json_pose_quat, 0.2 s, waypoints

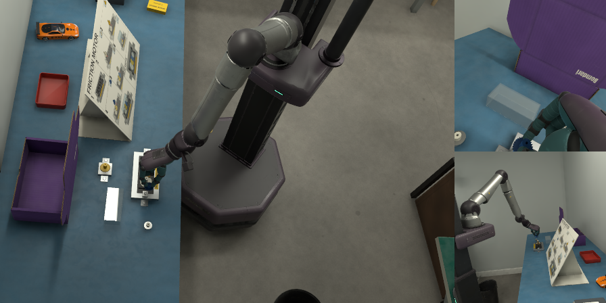R 599 -76 96, 27 15 -95, 62 -78 5, 0, tips 16 36 124, 16 57 125, 6 45 62, -10 42 56, -22 42 51. Base. Camera 1281 290 1730, -49 -13 -86, -55 81 20
{"arm": {"position": [0.599, -0.076, 0.096], "rotation": [0.026, -0.932, -0.328, -0.156], "gripper": 0.000, "thumb": [0.016, 0.036, 0.124], "index": [0.016, 0.057, 0.125], "middle": [0.006, 0.045, 0.062], "ring": [-0.010, 0.042, 0.056], "little": [-0.022, 0.042, 0.051]}, "base": [0.000, 0.000, 0.000]}

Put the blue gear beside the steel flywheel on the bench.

{"arm": {"position": [0.639, -0.039, 0.084], "rotation": [0.029, -0.927, -0.341, -0.154], "thumb": [0.016, 0.043, 0.121], "index": [0.017, 0.050, 0.123], "ring": [-0.010, 0.043, 0.056]}}
